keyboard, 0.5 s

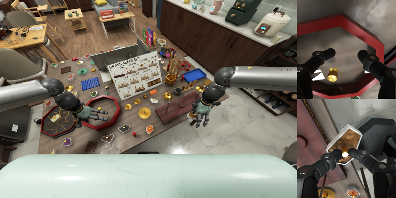R 303 584 277, 1 100 -3, 16 -3 -99, 8, tips 0 -16 144, 23 77 145, 0 10 147, -23 77 145. L -377 613 254, -1 100 1, -98 0 -18, 36, tips 0 28 145, 23 -103 129, 0 -26 146, -23 -102 129. Base. Head 0 56. Camera 725, 0 83 56, 100 0 0

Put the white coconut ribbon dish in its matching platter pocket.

R> x8 L> d137 f1 s17 q18
